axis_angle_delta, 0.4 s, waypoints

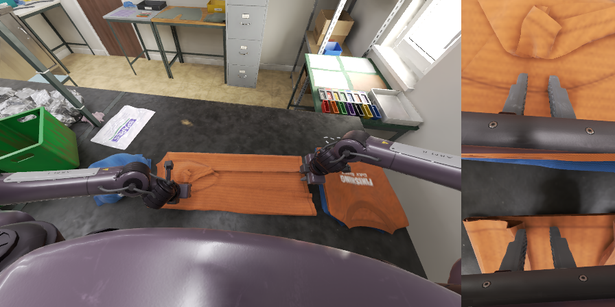R 450 -280 30, 22 1 -98, -97 -6 -22, 28. L 336 226 31, 41 1 -91, 6 -100 1, 25. Base. Head 6 56. Camera 125 7 643, 55 6 -83, 10 -99 0

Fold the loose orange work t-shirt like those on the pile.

right position: -0.7 -0.1 1.0; rotation: -0.09 0.80 0.59 7.8; gripper: 3.2
left position: -1.5 0.0 0.2; rotation: -0.01 1.00 0.00 9.8; gripper: 3.0
base: 0.0 0.0 0.0
